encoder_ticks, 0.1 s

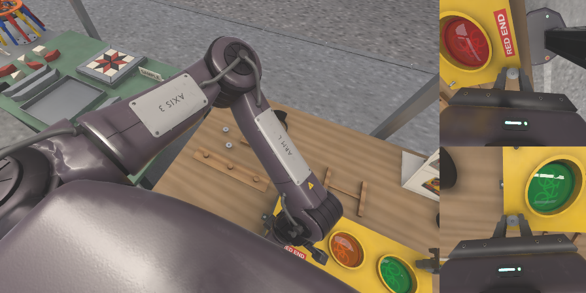R joints 77 81 -105 92 -62 -3 93, 388 -485 108, 0 0 -100, -12 99 0, 25. L joints 89 -11 -120 104 -61 -8 -85, 256 -73 108, 0 1 -100, -95 31 1, 25. Torso joints 846. Base. Camera 116 29 743, 47 25 -85, 47 -88 0
2923,2969,857,3092,1340,2011,3109,25,3065,1922,677,3237,1356,1961,1086,25,846,0,0,2048

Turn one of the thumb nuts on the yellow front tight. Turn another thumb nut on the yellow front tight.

2905,2972,874,3095,1344,2009,3397,19,3053,1930,683,3232,1352,1953,768,19,848,0,0,2048
